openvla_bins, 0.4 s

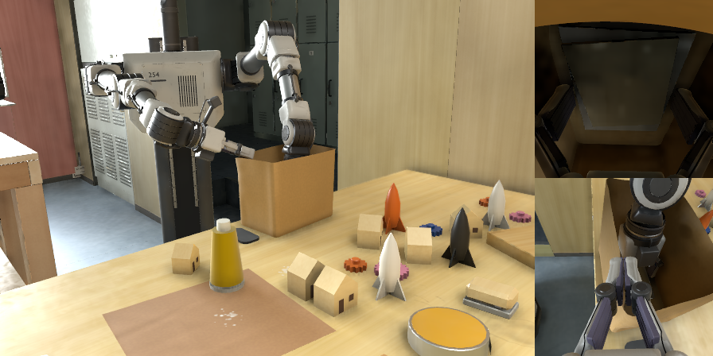R -49 -62 1169, 83 26 50, 51 1 -86, 0. L 61 102 1224, -8 98 16, 69 17 -70, 96. Camera 1225, -3 -96 -27

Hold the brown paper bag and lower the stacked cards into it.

128 128 128 128 128 128 0 127 112 123 128 128 128 228
